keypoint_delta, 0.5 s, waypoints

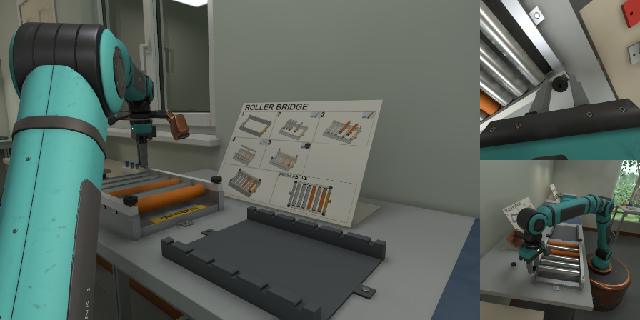R -309 164 970, 0 100 0, -45 0 89, 33. Camera 248, 0 16 99, 100 1 0

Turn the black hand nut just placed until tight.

R500501501530499552472499447
